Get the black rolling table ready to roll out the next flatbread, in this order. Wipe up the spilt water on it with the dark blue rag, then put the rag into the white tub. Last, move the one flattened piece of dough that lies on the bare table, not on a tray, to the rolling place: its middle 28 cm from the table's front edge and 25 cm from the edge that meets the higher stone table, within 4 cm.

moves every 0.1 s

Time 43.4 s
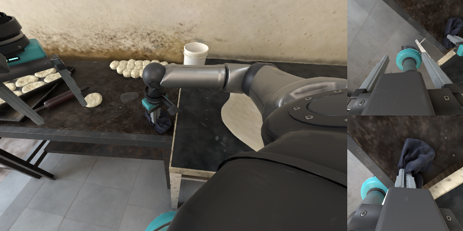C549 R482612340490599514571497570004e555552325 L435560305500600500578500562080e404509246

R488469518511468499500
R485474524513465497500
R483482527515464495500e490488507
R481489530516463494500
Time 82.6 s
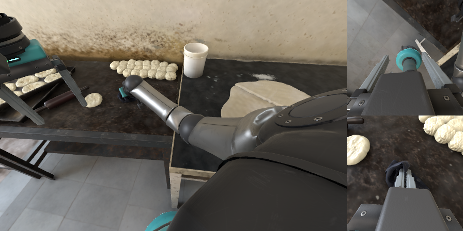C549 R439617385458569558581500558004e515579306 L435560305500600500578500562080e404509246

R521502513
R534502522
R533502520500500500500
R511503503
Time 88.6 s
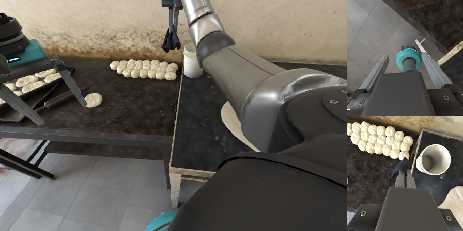C549 R500551403499592540600500504004e525538332 L435560305500600500578500562080e404509246

hold
hold
hold
R509500505
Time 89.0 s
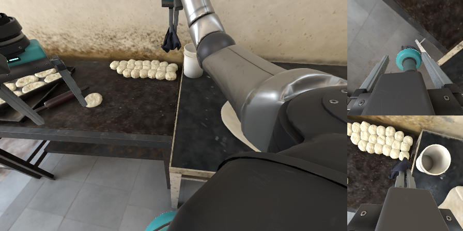C549 R500551403499592540600500504004e525538332 L435560305500600500578500562080e404509246

R520500510
R532500516499501500500
R541501520
R546503522499500500500
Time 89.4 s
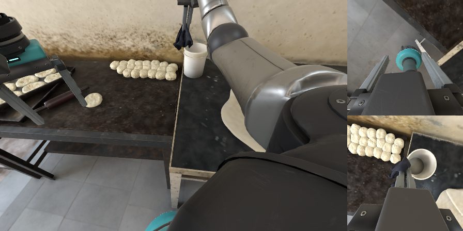C549 R515552410499592538600500504004e531534333 L435560305500600500578500562080e404509246

R544507521499500500500
R531517515
R517528509
R506533505
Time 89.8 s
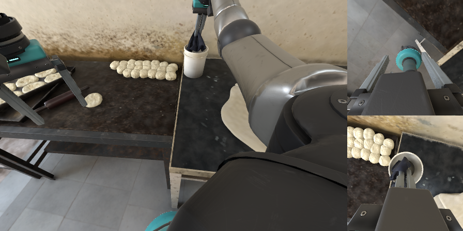C549 R527559416499593537600500504004e537532333 L435560305500600500578500562080e404509246

R502533503
R500530503
R500527503
R499527503
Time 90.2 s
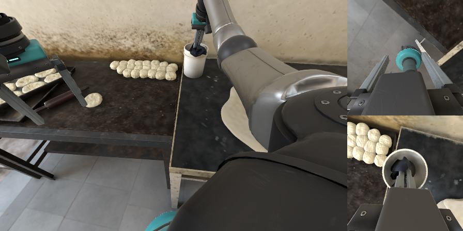C549 R527574417499593537600500504004e538539332 L435560305500600500578500562080e404509246

R499527504
R499526504
R500525504
R500523504
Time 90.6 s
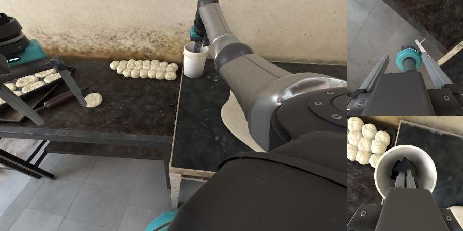C549 R527585419499593537600500504004e537543331 L435560305500600500578500562080e404509246

R500519503500501500520
R500511502
hold
R500500500
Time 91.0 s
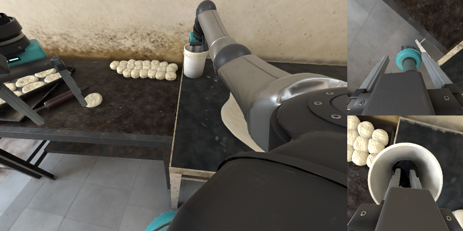C549 R527589420499593537600500503024e537544331 L435560305500600500578500562080e404509246

hold
R500500500
hold
hold
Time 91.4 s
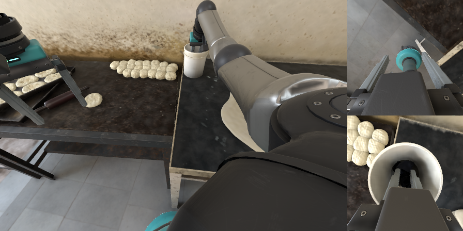C549 R527589420499593537600500503024e537544331 L435560305500600500578500562080e404509246

R500490499 L493500508501511504490
R500477497500499500500 L486500516502523508476
R501463496 L482500522503532510500
R500453494 L479500525504537512473
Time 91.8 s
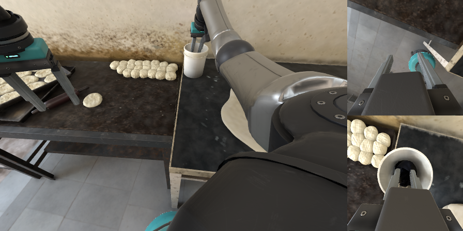C549 R527580419499593538600500504024e537542331 L430560311491600504593507537060e406509248

R500448492 L477500527504539513500e504497504
R500447490500499500513 L477500528504539513477
R501449482 L478499529504540513500
R502455474499500500521 L480500528504539513480
